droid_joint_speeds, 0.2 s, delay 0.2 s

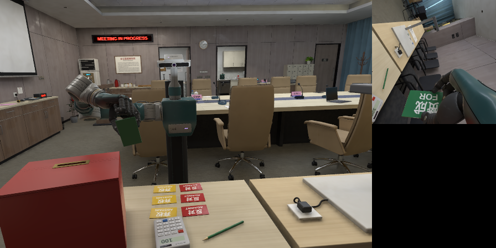R joints 105 51 -82 71 -42 61 99, 657 -164 349, 55 34 -77, -6 93 36, 29, tips 17 16 125, 16 74 125, 6 45 64, -10 43 56, -22 41 52. Torso joints 550. Camera 1323 -25 511, -97 6 -23, 7 100 -3

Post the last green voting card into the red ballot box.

[-0.07, 0.10, 0.22, -0.59, 0.06, 0.47, -0.84, 0.86, 0.000, 0.000, 0.000, 0.000, 0.000, 0.000, 0.000, 0.000, 0.000, 0.000, 0.000, 0.000, 0.000, 0.000, 0.000, 0.000]
